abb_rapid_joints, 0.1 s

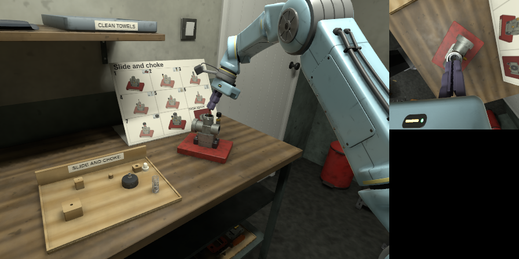R joints 18 44 -10 67 6 89 42, 658 -173 169, 13 39 -91, 97 -24 3, 2. Torso joints 509. Base. Camera 126 350 420, 69 -59 -42, -63 -77 6
MoveAbsJ [18.5,44.2,-9.6,67.4,5.8,89.4,41.6], vmax, fine, tool0;
g_MoveTo 2.1;
Set_torso [509.0];
Set_base [0.0,0.0,0.0];

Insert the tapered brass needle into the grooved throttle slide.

MoveAbsJ [18.3,44.5,-9.6,69.1,7.1,86.6,41.6], vmax, fine, tool0;
g_MoveTo 17.1;
